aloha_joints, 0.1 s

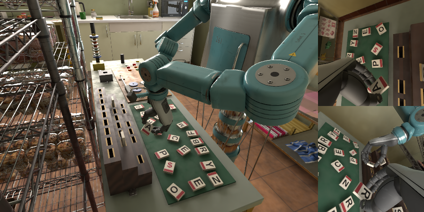R joints 41 36 -67 125 25 -66 20, 389 -47 123, 19 -3 -98, 58 81 8, 28, tips 15 23 124, 21 66 126, 4 67 125. L joints 69 28 -82 94 -103 85 20, 449 87 104, 31 -49 -81, 66 -50 56, 28, tips 15 -23 124, 21 -66 126, 4 -66 126. Torso joints 352. Base. Camera 597 563 501, -30 -79 -53, -94 33 3
[1.205, 0.496, -1.438, 1.640, -1.804, 1.492, 0.348, 0.30, 0.015, -0.023, 0.124, 0.021, -0.066, 0.126, 0.004, -0.066, 0.126, 0.719, 0.627, -1.162, 2.189, 0.430, -1.160, 0.357, 0.30, 0.015, 0.023, 0.124, 0.021, 0.066, 0.126, 0.004, 0.067, 0.125, 0.352, 0.000, 0.000, 0.000]

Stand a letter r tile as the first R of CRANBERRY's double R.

[1.163, 0.603, -1.365, 1.721, -1.788, 1.376, 0.355, 0.14, 0.015, -0.027, 0.124, 0.021, -0.062, 0.125, 0.004, -0.065, 0.125, 0.794, 0.676, -1.155, 2.175, 0.547, -1.061, 0.215, 0.14, 0.016, 0.029, 0.123, 0.021, 0.063, 0.125, 0.004, 0.065, 0.125, 0.352, 0.000, 0.000, 0.000]
